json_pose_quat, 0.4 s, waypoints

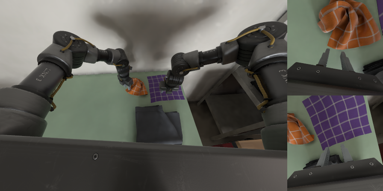R 524 -128 932, 25 3 -97, 0 -100 -3, 36. L 595 160 868, 2 0 -100, -58 -81 -1, 36. Base. Head 3 58. Camera 119 4 1515, 53 3 -85, 5 -100 0
{"right": {"position": [0.524, -0.128, 0.932], "rotation": [0.017, -0.992, 0.000, -0.128], "gripper": 0.036}, "left": {"position": [0.595, 0.160, 0.868], "rotation": [0.001, -0.953, 0.304, -0.009], "gripper": 0.036}, "base": [0.000, 0.000, 0.000], "head": [0.051, 1.012]}

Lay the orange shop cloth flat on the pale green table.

{"right": {"position": [0.536, -0.099, 0.921], "rotation": [0.008, -0.990, -0.056, -0.131]}, "left": {"position": [0.608, 0.158, 0.819], "rotation": [-0.003, -0.919, 0.393, 0.001]}, "head": [0.048, 1.012]}
